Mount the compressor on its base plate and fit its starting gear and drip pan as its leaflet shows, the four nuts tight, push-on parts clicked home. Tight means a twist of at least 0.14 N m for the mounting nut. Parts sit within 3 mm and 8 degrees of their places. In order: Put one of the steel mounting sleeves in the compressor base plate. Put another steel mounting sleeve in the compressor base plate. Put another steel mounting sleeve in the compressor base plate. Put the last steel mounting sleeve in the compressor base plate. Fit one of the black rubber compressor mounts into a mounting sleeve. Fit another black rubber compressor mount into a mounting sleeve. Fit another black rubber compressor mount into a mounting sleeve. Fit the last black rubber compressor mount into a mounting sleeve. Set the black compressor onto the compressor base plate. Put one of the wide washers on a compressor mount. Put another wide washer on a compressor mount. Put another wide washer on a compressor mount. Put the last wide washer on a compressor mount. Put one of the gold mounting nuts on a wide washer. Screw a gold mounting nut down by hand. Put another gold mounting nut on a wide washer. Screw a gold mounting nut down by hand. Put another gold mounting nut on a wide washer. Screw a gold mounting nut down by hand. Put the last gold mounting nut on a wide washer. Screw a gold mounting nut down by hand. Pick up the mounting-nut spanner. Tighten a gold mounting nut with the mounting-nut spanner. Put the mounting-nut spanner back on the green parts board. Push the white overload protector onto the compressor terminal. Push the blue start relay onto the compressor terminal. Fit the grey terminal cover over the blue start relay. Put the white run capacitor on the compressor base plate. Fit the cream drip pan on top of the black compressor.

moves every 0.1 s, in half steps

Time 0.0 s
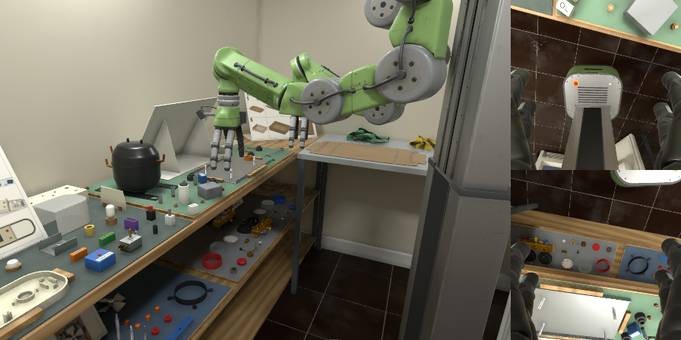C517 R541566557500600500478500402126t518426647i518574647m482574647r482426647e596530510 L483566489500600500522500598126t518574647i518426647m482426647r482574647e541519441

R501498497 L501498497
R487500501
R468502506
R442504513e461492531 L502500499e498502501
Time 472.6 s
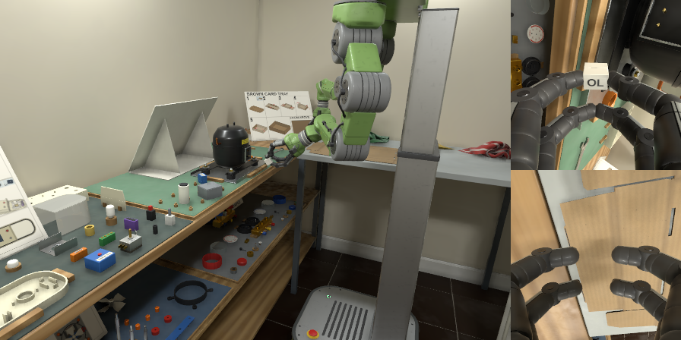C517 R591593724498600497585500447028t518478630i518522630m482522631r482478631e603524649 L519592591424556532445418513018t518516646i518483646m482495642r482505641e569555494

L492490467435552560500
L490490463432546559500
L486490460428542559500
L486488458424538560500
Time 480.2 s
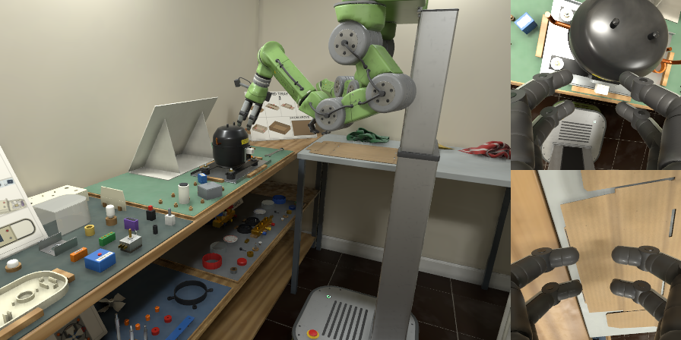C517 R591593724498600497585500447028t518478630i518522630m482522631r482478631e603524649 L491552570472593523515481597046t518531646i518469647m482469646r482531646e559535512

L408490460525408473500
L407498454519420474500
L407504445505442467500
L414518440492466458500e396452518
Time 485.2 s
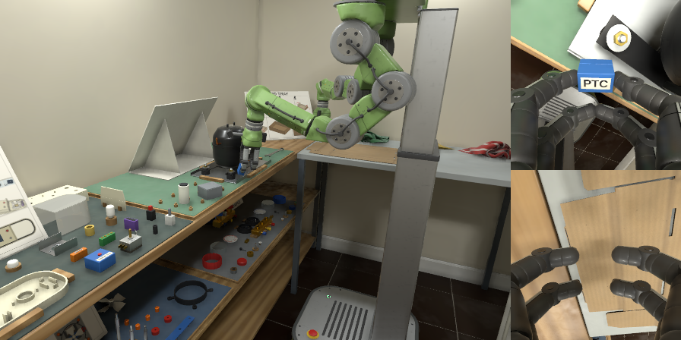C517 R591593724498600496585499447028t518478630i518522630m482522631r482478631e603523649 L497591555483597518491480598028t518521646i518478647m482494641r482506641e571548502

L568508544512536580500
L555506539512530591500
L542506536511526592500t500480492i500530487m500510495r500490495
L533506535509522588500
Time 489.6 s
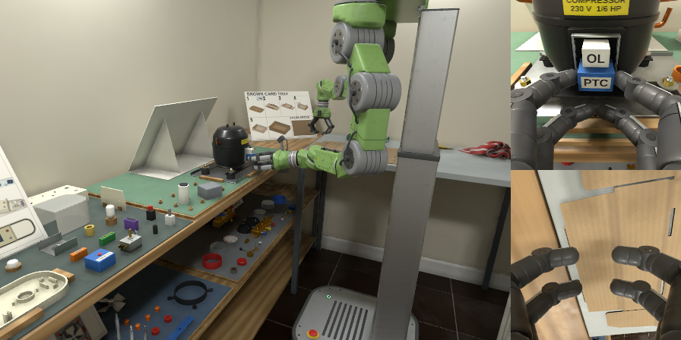C517 R591593724498600497585500447028t518478630i518522630m482522631r482478631e603523649 L501592576411519541542503591033t518524647i518475647m482492642r482508642e575560478

Lt500505499i500495499m500492501r500508501
Lt500508499i500494499m500483503r500517503
Lt500505500i500496500m500483504r500518504
Lt500501500m500486503r500514503
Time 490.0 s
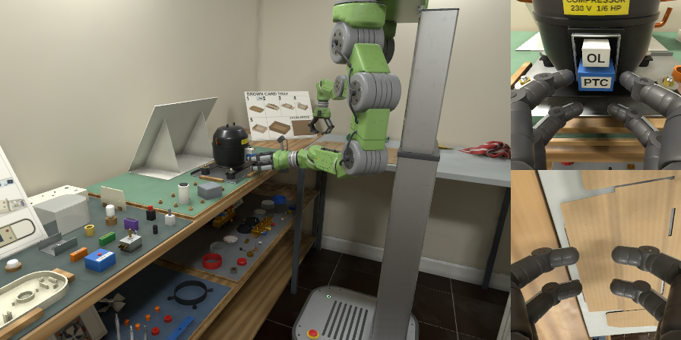C517 R591593724498600497585500447028t518478630i518522630m482522631r482478631e603523649 L502592576411519541542503591045t518531646i518470646m482477645r482524645e575560478

L508498494t500502500i500497500m500489502r500511502
L525498487t500507500i500492500m500487501r500512501
L540498477506498495500t500510501i500490500m500487501r500513501
L543496470526492484500t500508500
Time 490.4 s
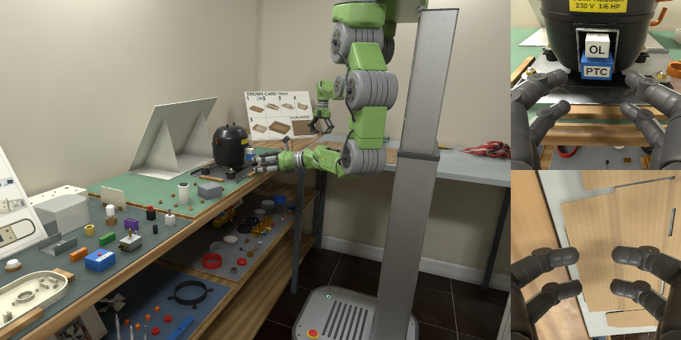C517 R591593724498600497585500447028t518478630i518522630m482522631r482478631e603523649 L507592573411520541541498591060t518538647i518462647m482463647r482537647e573559474

L538494463546486471500
L529490458564480456500i500498500
L520488456574474449500
L516488458578470445500
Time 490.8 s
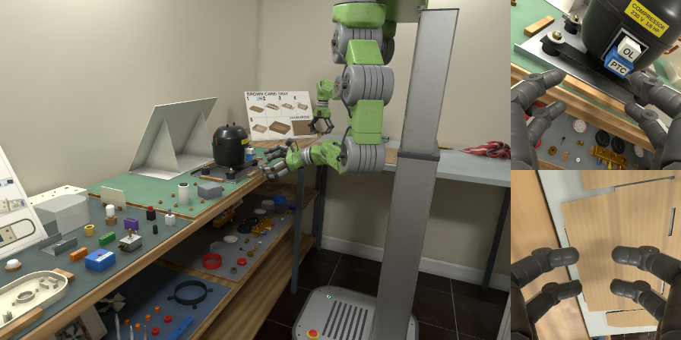C517 R591593724498600497585500447028t518478630i518522630m482522631r482478631e603523650 L513590564413530539518446582065t518541646i518460647m482460647r482540647e570555466

L514488459577466446500
L512488459575462447500
L512488459572458446500
L510488463570456446500
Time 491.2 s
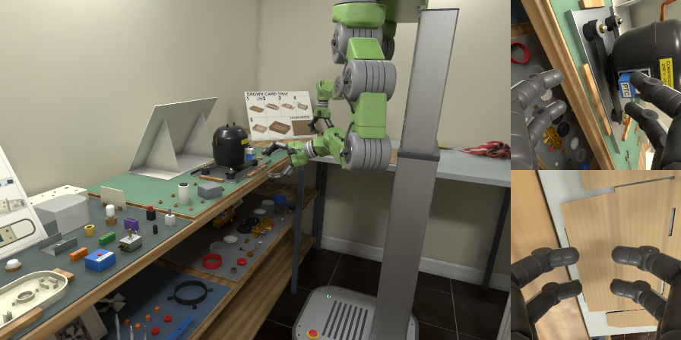C517 R591593724498600497585500447028t518478630i518522630m482522631r482478631e603523650 L516588556418545535470413540065t518541646i518459647m482460647r482540647e570551459

L508488464568452445500
L504488465560448444500
L499488468555444442500
L490486474545440440500
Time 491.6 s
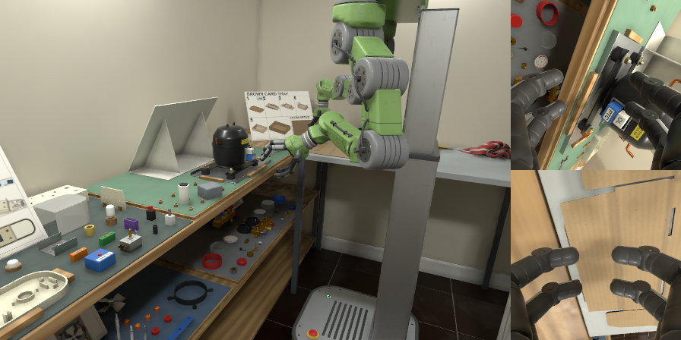C517 R591592723498600497585500447028t518478630i518522630m482522631r482478631e603523650 L516586549428564528431430483066t518541646i518459647m482460647r482540647e578549456

L476488485527444438500
L453490508498460437500e518560672
L435494525477480438500
L418494532469496441500
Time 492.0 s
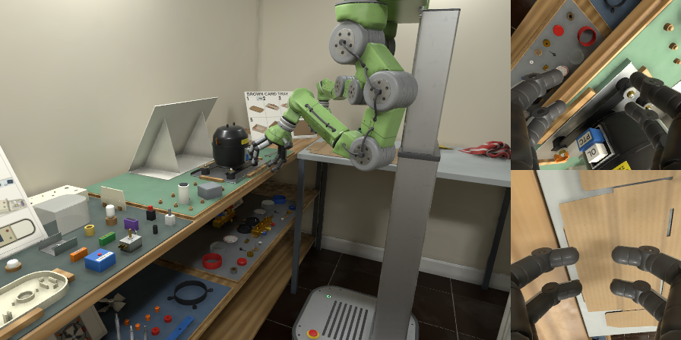C517 R591593724498600497585500447028t518478630i518522630m482522631r482478631e603523649 L507585551457590509414463464066t518541646i518459647m482460647r482541647e583558486

L408498524470498448500
L408498495485470456500
L413500462498432470500
L427502441504410485500
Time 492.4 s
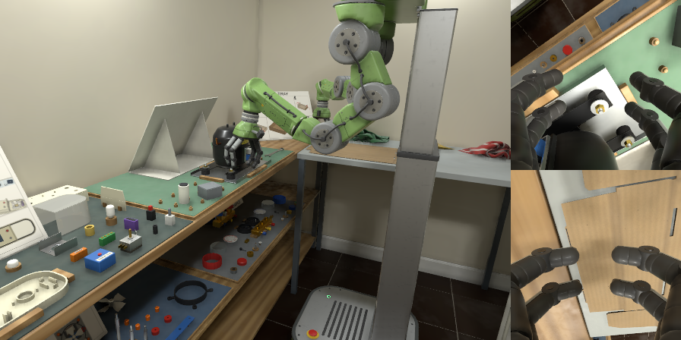C517 R591593724498600497585500447028t518478630i518522630m482522631r482478631e603523649 L488586548485599494422484440066t518541646i518459647m482460647r482541647e559553511

L438502431506402495500
L446502430507400501500e463498501
L452502432507400506500e470496496
L455504430508400507500e477500493
